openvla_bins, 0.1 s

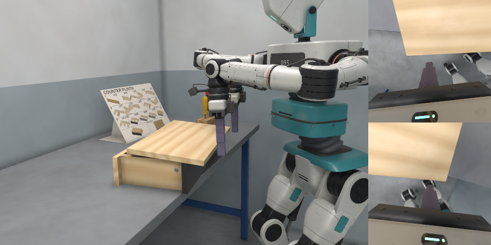R 210 26 1247, 9 91 41, 30 -41 86, 0. L 118 92 954, 6 99 13, 25 -14 96, 0. Base. Camera 420, -3 -98 -21

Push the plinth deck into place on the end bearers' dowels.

128 128 128 128 128 128 0 126 129 125 125 130 130 0 128 128 128
